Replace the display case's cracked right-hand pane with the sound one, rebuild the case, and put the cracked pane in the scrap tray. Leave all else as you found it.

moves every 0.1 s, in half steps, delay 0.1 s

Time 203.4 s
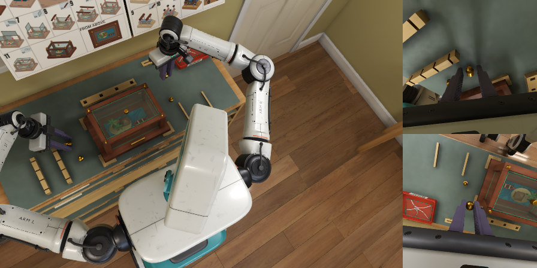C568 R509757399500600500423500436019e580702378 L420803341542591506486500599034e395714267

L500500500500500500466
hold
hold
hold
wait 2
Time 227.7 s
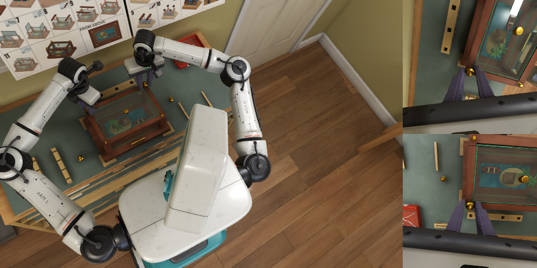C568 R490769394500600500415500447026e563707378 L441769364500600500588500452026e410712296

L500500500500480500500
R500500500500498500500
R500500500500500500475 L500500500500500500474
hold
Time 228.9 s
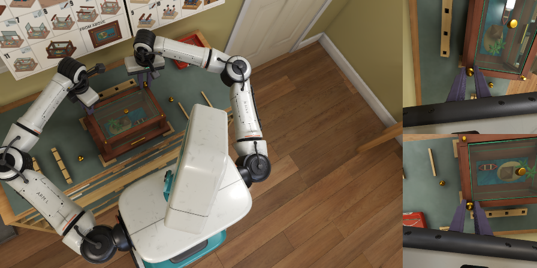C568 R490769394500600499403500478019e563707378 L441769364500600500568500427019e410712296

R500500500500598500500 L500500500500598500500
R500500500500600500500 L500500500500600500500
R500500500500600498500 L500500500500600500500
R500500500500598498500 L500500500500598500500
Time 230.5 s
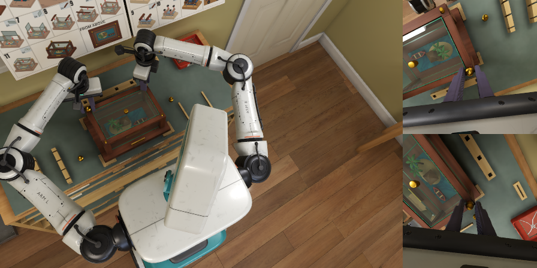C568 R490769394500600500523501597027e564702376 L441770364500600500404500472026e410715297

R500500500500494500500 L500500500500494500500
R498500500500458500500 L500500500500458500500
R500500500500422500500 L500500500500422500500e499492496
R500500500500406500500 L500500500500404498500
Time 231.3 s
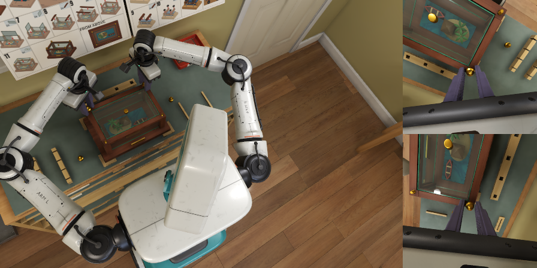C568 R490769394500600500427500568027e563704377 L441770364500600500477500403026e410713297

R500500500500402500500 L500500500502402500500
R500500500500402500500 L500500500500402500500
R500500500500402500500 L500500500500402500500
R500502500500400500500 L500500500500402500500
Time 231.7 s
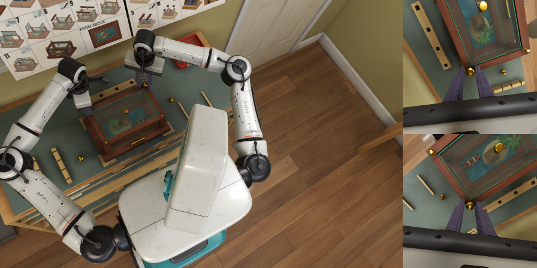C568 R490769394500600500400500501027e563706377 L441770364500600500549500413026e410713296

R500500500500400500500 L500500500500402500500
R500500500500402500500 L500500500500400500500e500490498
R500500500500408500500 L500500500500408500500
R500500500500442500500 L500500500500442500500
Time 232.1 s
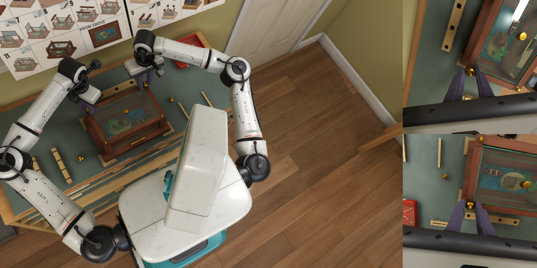C568 R490770394500600500420500440027e563708378 L441770364500600500592500461026e410712296

L500500500
hold
R500500500500500500474 L500500500500500500474
hold
hold
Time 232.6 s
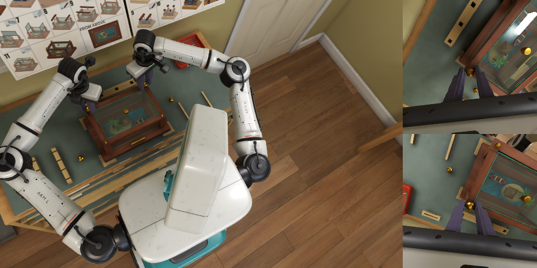C568 R490770394500600500431500427027e563708378 L441770364500600500597500477026e410712296

hold
hold
hold
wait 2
R500500500500542500500 L500500500500542500500
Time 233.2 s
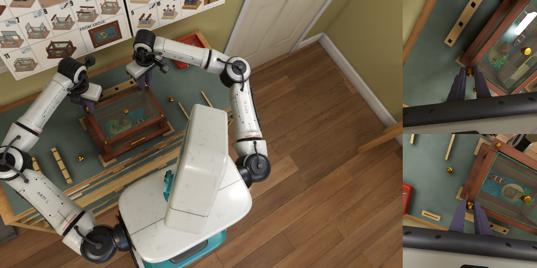C568 R490770394500600500431500427019e563708378 L441770364500600500597500477019e410712296

R500500500500584500500e500488498 L500500500500584500500
R500500500500598500500 L500500500500598500500
R500500500500598500500 L500500500500598500500
R500500500500598500500 L500500500500598500500
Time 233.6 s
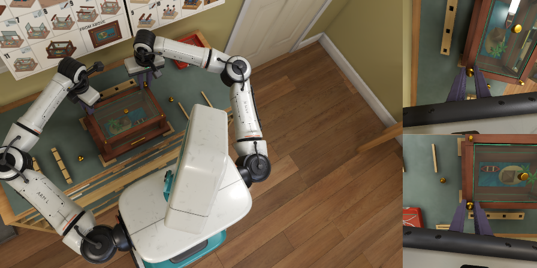C568 R490770394500600500403500478019e563706377 L441770364500600500568500427019e410713296

R500500500500598500500 L500500500500600500500
R500500500500600500500 L498500500500600500500
R500500500500600500500 L498500500500598500500
R500500500500598500500e498486498 L498500500500598500500
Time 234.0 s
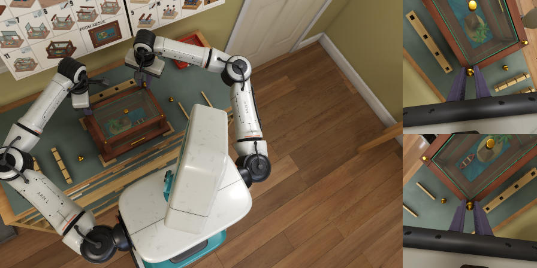C568 R490770394500600500409500542019e563706377 L441770364500600500509500400019e410713296

R500500500500598498500 L500500500502598500500
R500500500500598498500 L500500500502598500500
R502500500500600500500 L500500502500600502500
R502500500500600500500 L500500502500600502500
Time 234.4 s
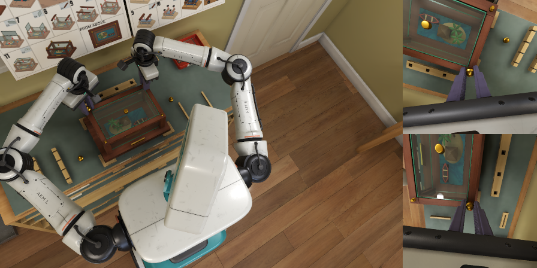C568 R490770394500600500461500592019e563703377 L441770364501600500440500420019e410714296

R502500500500592498510 L500500500502592500510
R500500500500556498508 L500500500502558500507
R500500500500520500500
hold
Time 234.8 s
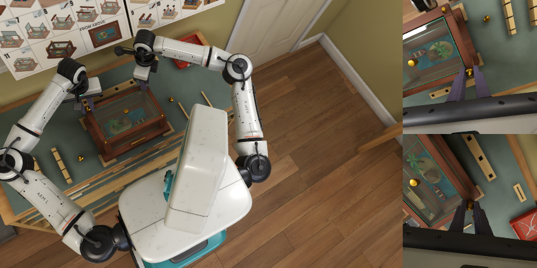C568 R490770394500600500523500597029e563702377 L441770364500600500404500472019e410715296

hold
hold
R500500500500492500500 L500500500500494500500
R500500500500458500500 L500500500500458500500
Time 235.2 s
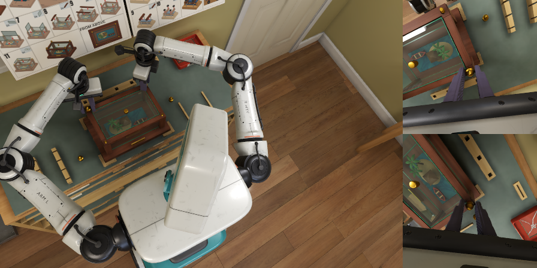C568 R490770394500600500523500597027e563702377 L441770364500600500404500471026e410715296

R500500500500422500500 L500500500500422500500e499492496
R500500500500404500500e498502500 L500500500500404500500
R500500500500402500500 L500498500500402500500
R500500500500402500500 L500500500500402500500
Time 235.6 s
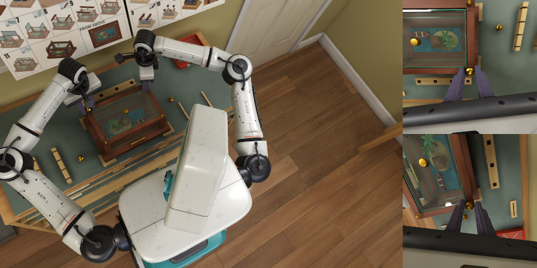C568 R490770394500600500466500594027e563703377 L441770364500600500436500423026e410714296

R500500500500402500500 L500500500500400498500
R500500500500400500500 L500500500500400498500
R500500500500400500500 L500500500500402500500
R500500500500402500500 L500500500500402500500
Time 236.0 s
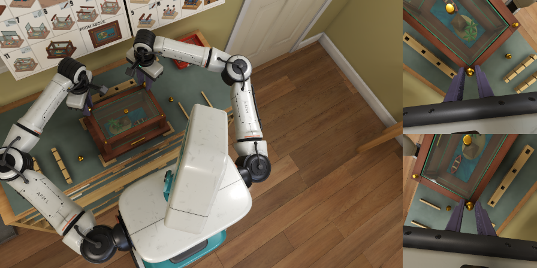C568 R490770394500600500416500554027e563705377 L441770364500600500496500400026e410713296

R500502500500402500500 L500500500500402500500
R500502500500402500500 L500500500500402500500
R500500500500402500500 L500500500500400500500
R500500500500402500500e500500500 L500500500500400500500e500490498
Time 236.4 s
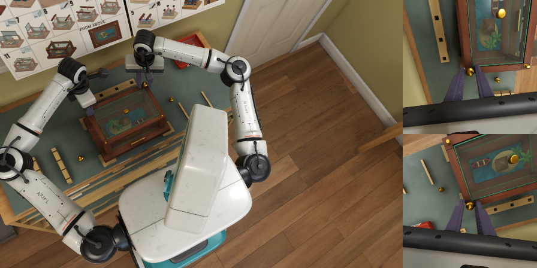C568 R490770394500600500404500473027e563708378 L441770364500600500571500430026e410713296

R500500500500408500500 L500500500500408500500
R500498500500442500500 L500500500500444500500
R500500500500480500500 L500500500500480500500
hold
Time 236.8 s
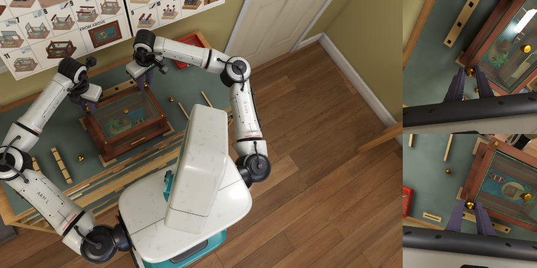C568 R490770394500600500430500428027e563708378 L441770364500600500597500475026e410712296

R500500500500500500474 L500500500500500500474
hold
hold
hold
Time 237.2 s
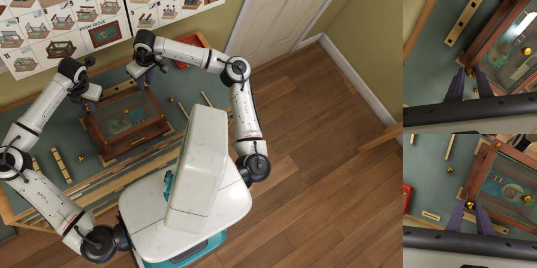C568 R490770394500600500431500427019e563708378 L441770364500600500597500477019e410712296

hold
hold
R500500500500506500500 L500500500500508500500
R500500500500542500500 L500500500500542500500
R500500500500580500500 L500500500500578500500
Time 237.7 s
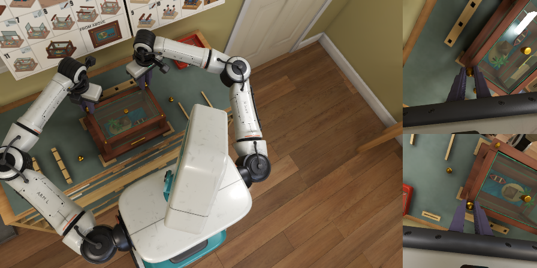C568 R490770394500600500430500429019e563708378 L441770364500600500597500475019e410712296

R500500500500596500500 L500500500500596500500
R500500500500598500500 L500500500500598500500
R500500500500598500500 L500500500500598500500
R500500500500598500500e500488498 L500500500500600500500
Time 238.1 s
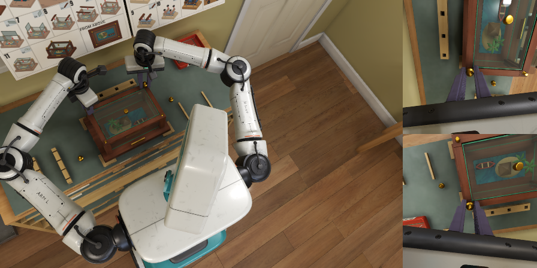C568 R490770394500600500400500496019e563707377 L441770364500600500554500416019e410713296

R500500500500598500500 L498500500500600500500
R500500500500598498500 L498500500500598500500
R500500500500600498500 L498500500500598500500
R502500500500600500500 L500500500500598500500
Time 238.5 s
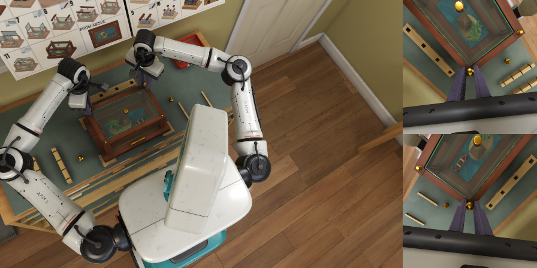C568 R490770394500600499424500565019e563705377 L441770364500600500482500402019e410714296

R502500500500598500500 L500500500502598502500
R500500500500598498500 L500500500502600502500
R500500500500600498500e495484495 L500500502500600500500
R500500500500592498510 L500500502500592500510
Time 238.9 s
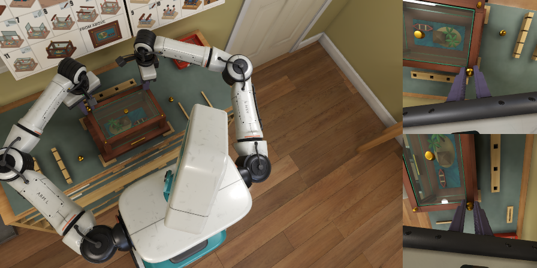C568 R490770394500600500488500599019e563703377 L441770364500600500420500441019e410715296

R502500500500556498508 L500500500500558500507
R502500500500520500500
hold
R500500500500494500500 L500500500500492500500
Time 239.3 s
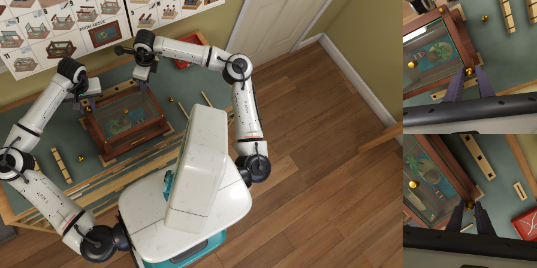C568 R490770394500600500524500597029e564702376 L441770364500600500404500472026e410715296

R498500500500458500500 L500500500500458500500e499492496
R498500500500420500500 L500500500500422500500
R500500500500404500500 L500500500500404500500
R500500500500402500500 L500500500500402500500
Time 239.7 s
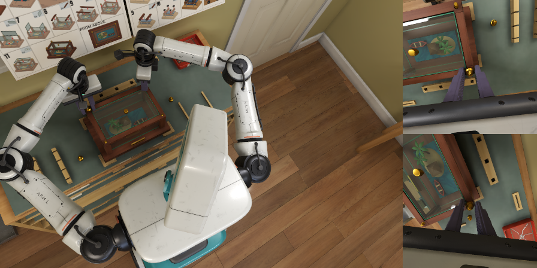C568 R490770394500600500484500599027e563704377 L441770364500600500423500437026e410714296

R502500500500402500500 L500500500500402500500
R500500500500402500500 L500500500500400500500
R500500500500400500500e502502500 L500500500500400500500
R500500500500400500500 L500500500500402500500
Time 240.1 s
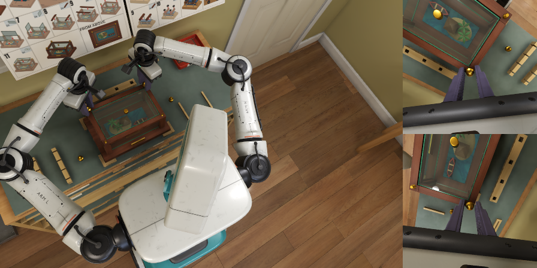C568 R490770394500600500421500561027e563705377 L441770364500600500487500401026e410713296

R500500500500402500500 L500500500500402500500
R500502500500402500500 L500500502500402500500
R500500500500402500500 L500500502500402500500
R500500500500402500500 L500500500500400500500
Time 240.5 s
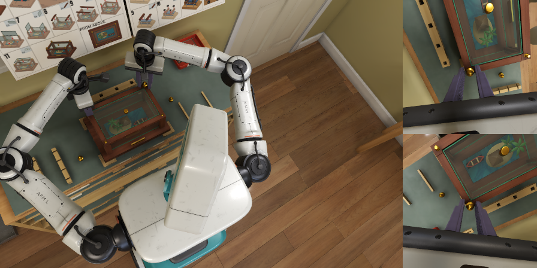C568 R490770394500600500400500491027e563707378 L441770364500600500557500418026e410713296

R500500500500402500500 L500500498500400500500
R500500500500408500500 L500500500500408500500
R500500500500442500500 L500500500500444500500
R500500500500480500500 L500500500500480500500
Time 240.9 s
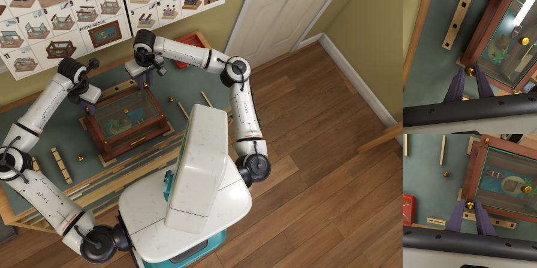C568 R490770394500600500429500430027e563709378 L441770364500600500596500473026e410712296

hold
R500500500500500500474 L500500500500500500474
hold
hold
hold
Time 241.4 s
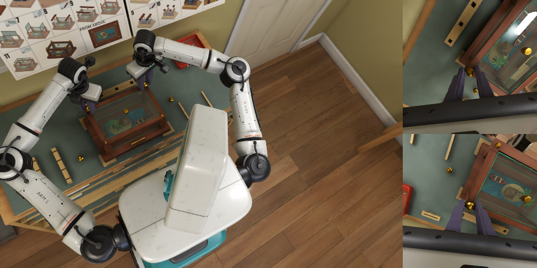C568 R490770394500600500431500427027e563709378 L441770364500600500597500477026e410712296

hold
hold
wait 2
R500500500500542500500 L500500500500542500500e499494496
R500500500500584500500e500488498 L500500500500584500500
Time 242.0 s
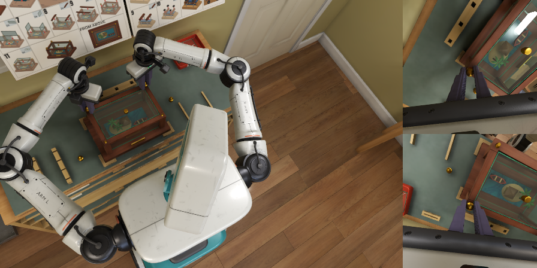C568 R490770394500600500428500430019e563708378 L441770364500600500596500473019e410712296

R500500500500598500500 L500500500500598500500
R500500500500598500500 L500500500500598500500
R500500500500598500500 L500500500500598500500
R500500500500598500500 L500500500500598500500
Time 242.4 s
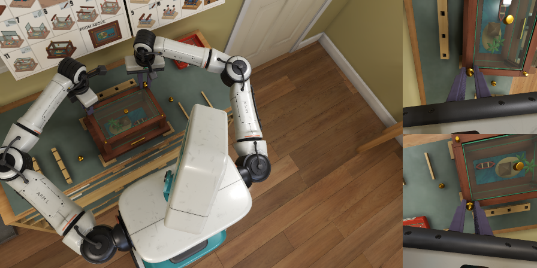C568 R490770394500600499401500487019e563707377 L441770364500600500561500421019e410712296

R500500500500598498500 L500500500500600500500
R500500500500598498500 L500500500500600500500
R500500500500600500500e500486498 L500500500500598500500
R502500500500600500500 L500500500500598502500
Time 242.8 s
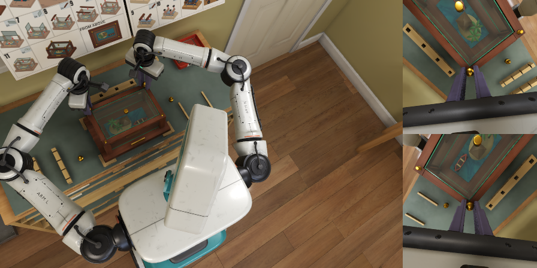C568 R490770394500600499424500565019e563705377 L441770364500600500481500402019e410714296

R502500500500598498500 L500500500500600502500
R500500500500598498500 L500500500500600500500
R500500500500600498500 L498500500500598500500
R502500500500592498510 L500500500500592500510
